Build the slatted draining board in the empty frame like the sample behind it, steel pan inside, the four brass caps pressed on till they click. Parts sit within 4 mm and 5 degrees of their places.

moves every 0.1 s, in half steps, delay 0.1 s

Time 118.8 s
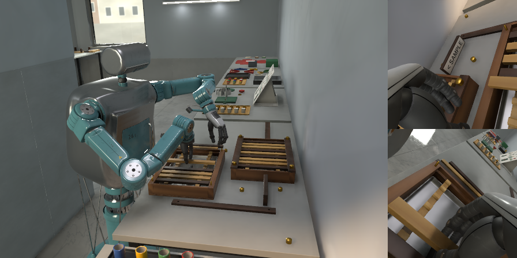C519 R485657587500600500521500598017t515530624i524562625m506563625e440638515 L519642601500600500432500573025t515474624i523433625m506433625e511593692

hold
hold
hold
R498508498499504496500t502512497
R498516498500508492500
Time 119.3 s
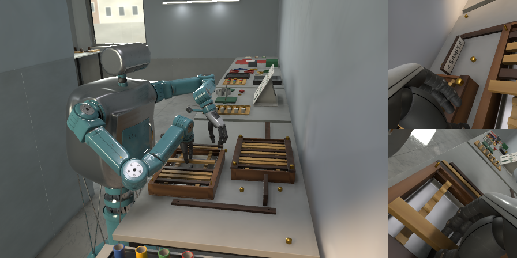C519 R485658587502600499521500598017t515530624i524562625m506563625e439638515 L519642601500600500432500573025t515474624i523433625m506433625e511593692

R498518498500506492500
R498514500498502491500
R494508501
R494504501
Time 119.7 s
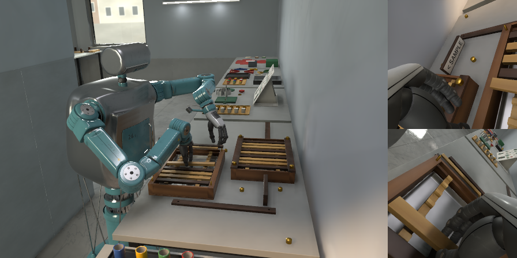C519 R484661587507600498524500597017t515530624i524562625m506563625e437641513 L519642601500600500432500573025t515474624i523433625m506433625e511593692

R496506499501500504500
R500508500502500509500
R502510500502500509500
R502508500501500506500
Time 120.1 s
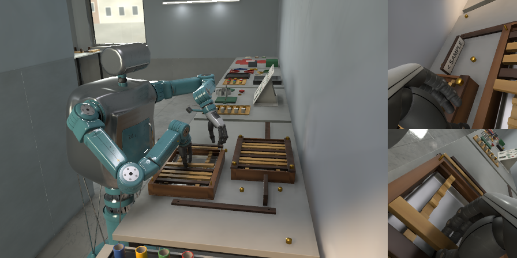C519 R484662587503600499524500597017t515530624i524562625m506563625e436641514 L519642601500600500432500573025t515474624i523433625m506433625e511593692

R502504500501500504500
hold
hold
hold
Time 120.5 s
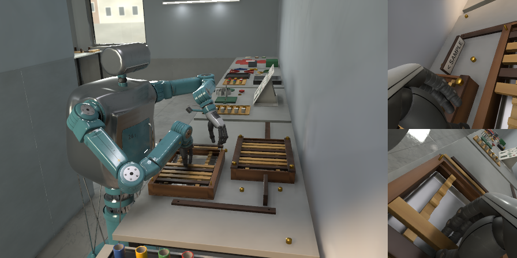C519 R484663587501600500524500597017t515530624i524562625m506563625e437641514 L519642601500600500432500573025t515474624i523433625m506433625e511593692

Rt501506499i499496499m500497499
Rt500501500i500499500m500499500
Rt500499500i500501500m500501500
Rt500499500i500502500m500502500
R500502498t500498500i500503500m500503500
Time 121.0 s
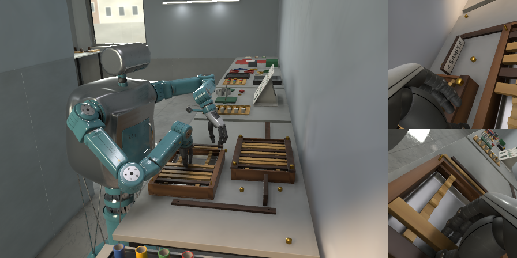C519 R484663587501600500524500597020t515529625i524564626m507564625e437641514 L519642601500600500432500573025t515474624i523433625m506433625e511593692

Rt500497500
hold
Rt500496500
Rt500495500
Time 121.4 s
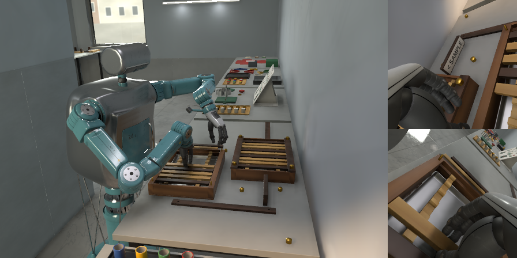C519 R484663587501600500524500597023t515528624i524566626m507566625e437641514 L519642601500600500432500573025t515474624i523433625m506433625e511593692

hold
R500496500
R500486500t500495501
R498476500500502500500
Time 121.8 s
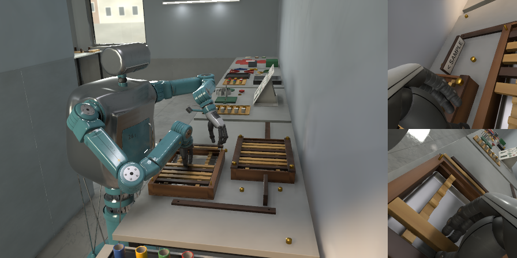C519 R484662587501600500524500597025t515526624i524566626m507566625e437641514 L519642601500600500432500573025t515474624i523433625m506433625e511593692

R498468500500508500500
R496464501500518500500t500501500i500501500
R494464501500526500500t500503500
R492468500502528502500
